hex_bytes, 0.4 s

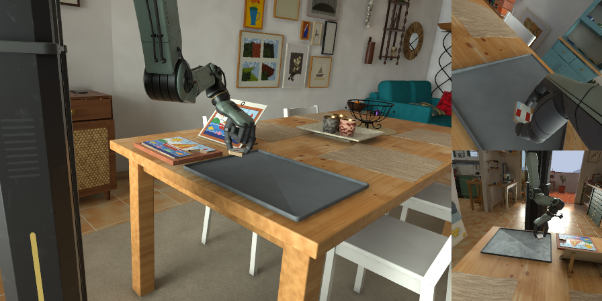R 59 299 1101, -2 100 3, 87 3 -49, 26, tips 19 25 148, 20 88 150, 8 54 76, -13 52 68. Base. Camera 371, 1 27 96, 100 -5 0

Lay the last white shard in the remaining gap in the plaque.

8622D8890815831BC7E7A800800800800800800800800800800800800800800800
